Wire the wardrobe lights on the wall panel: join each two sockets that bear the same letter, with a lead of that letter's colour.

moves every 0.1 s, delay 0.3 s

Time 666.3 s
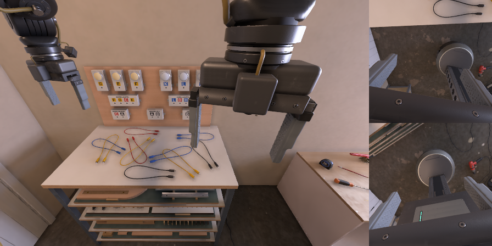C531 R520538292500600500596500473110e575470250 L413545349500600500596500473110e398481287 E516532

hold
R500498500 L500498500
R500493500e500493500 L500493500e500493500
R500485500e500485501 L500485500e499485500
R500478499e501478500 L500478499e500478500
R500473499e499476497 L500473499e503475499
R501471499e498475496 L500471499e505474499
R501474500e498476498 L501473500e503476500
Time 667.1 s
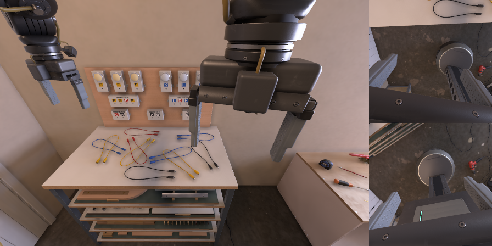C531 R520538292500600500596500473110e575469249 L413545349500600500596500473110e399480287 E516532

R500477500e499477500 L501476500e500477500
R500478500e500478500 L500479500e499478500
R500478500e500478500 L500479500e500478500
R500478500e500478500 L500478500e500478500
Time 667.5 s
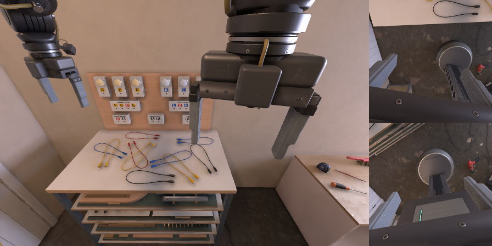C531 R520536292500600500596500473110e574468249 L413543349500600500596500473110e400479287 E516532

R500479500e501478501 L500478500e499478501
R500478500e500477501 L500477500e499477500
R500477500e500477500 L500477500e500477500
R500477500e500477500 L500478500e499477500
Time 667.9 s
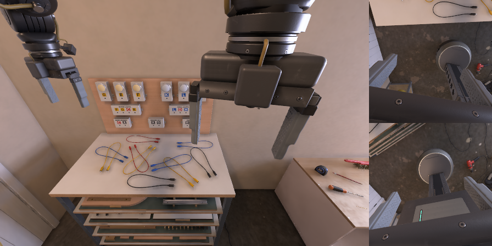C531 R520536292500600500596500473110e574469248 L413543349500600500596500473110e400480287 E516532

R500482500e503479503 L500482500e496480501
R500489499e504484505 L501489500e494485501
hold
R501499500 L500499500
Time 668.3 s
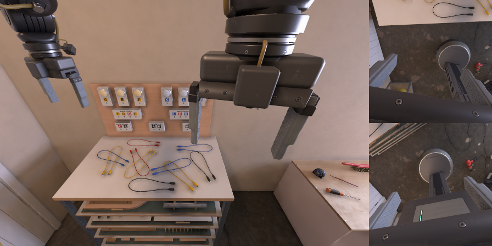C531 R520536292500600500596500473110e574468249 L413544349500600500596500473110e399479287 E516532

hold
hold
hold
R502501503500508503460 L493500498501500500460e497500494
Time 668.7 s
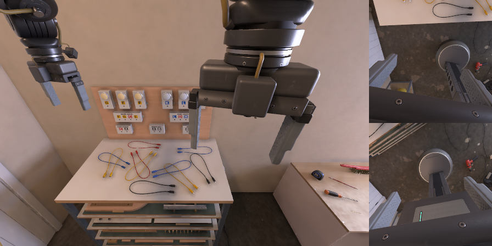C531 R520538292500600500596500473110e575470250 L413546349500600500596500473110e398481287 E516532

R505502509499517507460 L484501497502499499460e492499487
R510504516496530513460 L472504496504499498460e484500479
R515506522494541517460 L464506494505499497460e475504475
R518508525491547519460 L459511492506499497460e466512475
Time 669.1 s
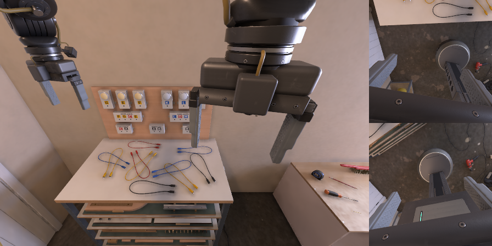C531 R520538292499600500596501470110e576470250 L412545349500600500596500473110e398480287 E516532

R520510525489549519460 L458514491506500496460e462518476
R520511524486548518469 L459519490506500496471e463520477
R521512523484548517500 L461522490506501495500e468519475
R523513523482547516500 L465527491506502495500
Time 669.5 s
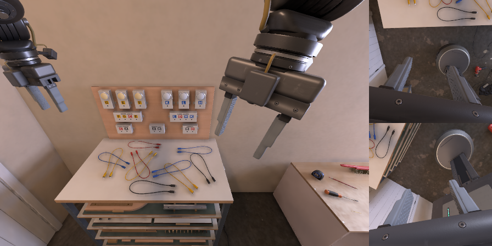C531 R526541301475597498561515422049e600484263 L397549346504600508597498475047e385484275 E516532

R526515522480547516500 L470532491506502495500
R528517522478546516500 L477536493505503494500
R530519521477546516500 L482540496505505494500
R531521520476545515500 L489544499506506494500
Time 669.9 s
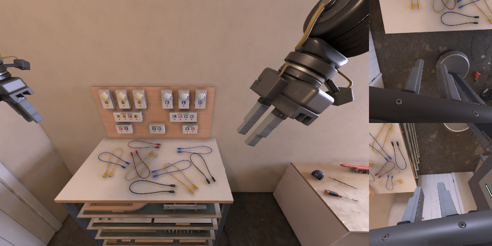C531 R535546310453588501499501400025e620501268 L382558342512598516596493473026e371494266 E516532

R532522519475544515500 L496545501506507494500
R535524517473544516500e533540484 L504545504506508493500
R536526515473544516500 L511543507506509494500
R538528513473543516500 L520540510507510494500
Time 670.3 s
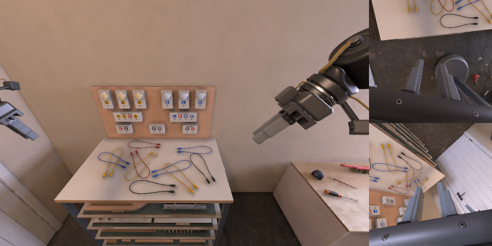C531 R546553318438578509445466424025e635519266 L376574341521595522593487466026e358511261 E516532

R539530511472542516500 L526537512507510495500
R541531508471542516500 L531534513507511495500
R542533506471542516500 L534531514507511495500
R543533503471542516500 L536526514507511495500
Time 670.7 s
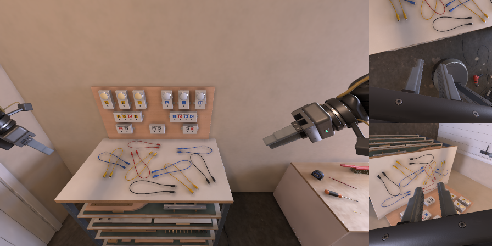C531 R559563324431570520427436475025e644531260 L380589343531591526587483454026e352523262 E516532

R545534500471542517500e516523464 L539523514507512496500
R546535496471542517500 L541519514508512497500
R546536492472542517500 L543516514508512497500
R546536489473542517500 L545512513508512497500
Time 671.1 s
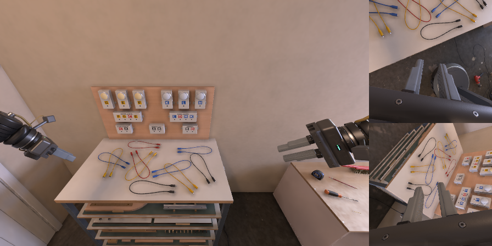C531 R577577326432565535453426548025e655546245 L394603350543586529577482439026e349538269 E516532

R548536486473543517500 L546509512508512497500
R549536482474543517500 L546506511508512498500
R549535478474543517500 L546504511509512499500
R548534475476543517500 L546502509509512499500
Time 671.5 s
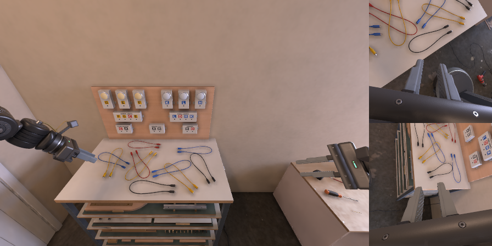C531 R593589324439565546501443582025e658552234 L409609354550581530566486426026e349547276 E516532

R546531473478542515500 L544500508508511499500
R537524477483533512500 L535499505506509500500
R525515483489523508500 L524499503505506500500
R512508492495512504500 L512500501
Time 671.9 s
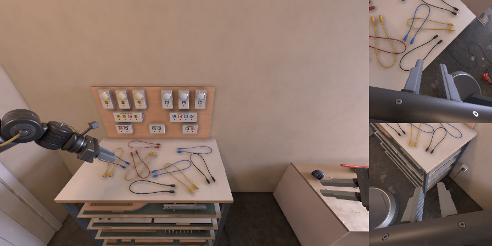C531 R612603316453570554559480578025e660557218 L427610359557577530553494415026e353564288 E516532

hold
hold
R500499500
hold
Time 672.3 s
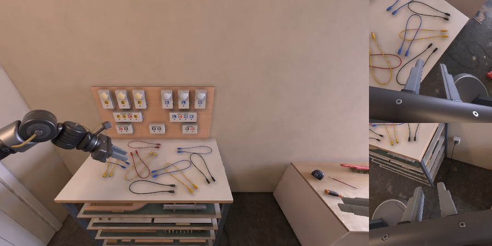C531 R623610309464574557584500553025e660558208 L438610360560574530545500411026e357572295 E516532

L500499500 B500500502
B500500509
B500500519
R498500501 B500500531
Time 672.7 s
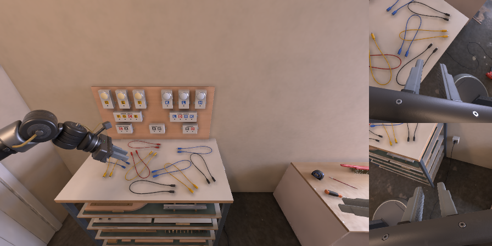C531 R624610309464574557584500554025e660558208 L438610360560574530545500411026e357572295 E516532

L498501500 B500500540
B500500548
L498500500 B500500556
R499499500 L499499499 B500500564
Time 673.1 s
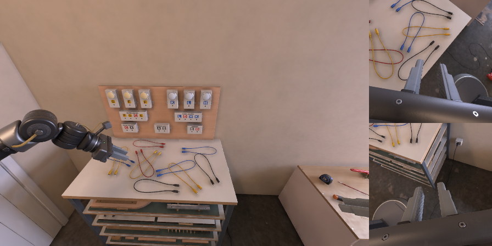C531 R623610309464574557584500554025e659558208 L438610360559574530545500411026e357572295 E516532

B500500569
L499500499 B500500573
B500500579
R499500501 L499500500 B500500582
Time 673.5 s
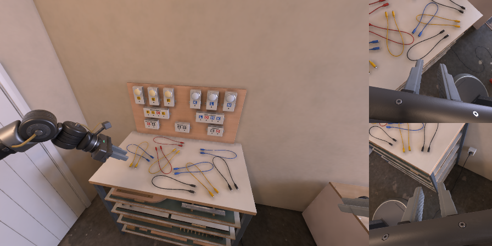C531 R623610309464574557584500554025e660558209 L437610360559575530545500411026e357572294 E516532

B500500581
B500500582
B500500580
B500500579
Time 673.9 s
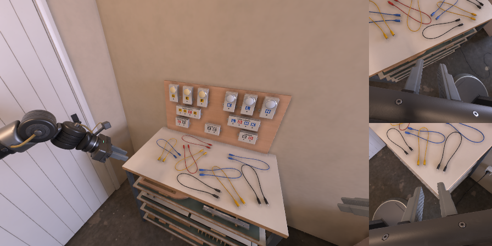C531 R623610309464574557584500554025e660558214 L437610360560574530545500411026e355571289 E516532

R500500499 B500500573
B500500568
B500500561
R501500499 B500500554
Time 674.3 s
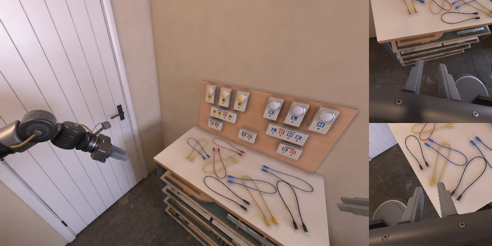C531 R623610310464574557584500554025e660558209 L437610360560574530545500411026e357571294 E516532

B500500545
L502500500 B500500537
R501500499 B500500527
B500500517
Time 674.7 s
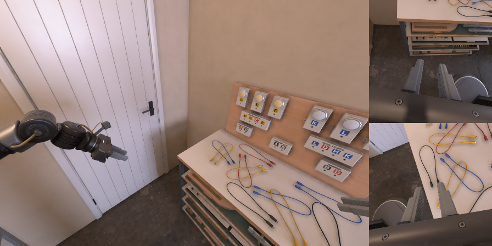C531 R623610309464574557584500554025e660558209 L437610360560574530545500411026e357571294 E516532

R502500498 L502499500
L502499500 B506500501
B517500499
R501501502499500500500 B529500500
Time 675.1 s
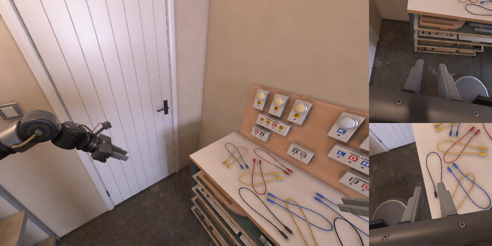C531 R623610309464574557584500554025e660558209 L438610360560574530545500411026e357572294 E516532

B539500500
B549500501
B557500501
B564500501
